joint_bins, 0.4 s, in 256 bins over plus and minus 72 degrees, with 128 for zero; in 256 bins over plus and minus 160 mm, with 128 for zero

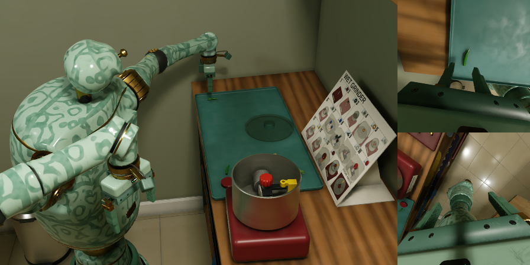R joints 162 55 -122 132 163 -105 116, 312 -228 327, 1 0 -100, -29 -96 0, 110. L joints 134 109 -119 45 112 -105 -6, 135 806 71, 0 -1 -100, 35 -94 1, 42. Torso joints 321. Base. Camera 767 -914 1091, -31 76 -57, 94 34 -6

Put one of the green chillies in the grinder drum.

128 128 128 128 128 128 128 255 140 127 104 119 130 143 116 84 128 128 128 128
